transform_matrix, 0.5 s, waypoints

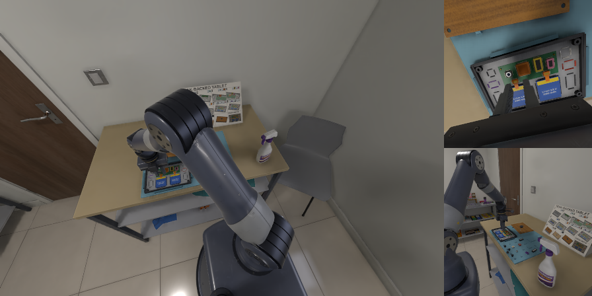R 443 324 44, 0 0 -100, 2 -100 0, 22. Base. Camera 15 136 675, 61 -16 -77, -25 -97 0
matrix: 1.000 0.016 0.004 0.443 0.016 -1.000 -0.003 0.324 0.004 0.003 -1.000 0.044; gripper: 0.022
base: 0.000 0.000 0.000

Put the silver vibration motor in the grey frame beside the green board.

matrix: 0.871 0.491 0.005 0.433 0.491 -0.871 0.000 0.234 0.004 0.003 -1.000 0.065
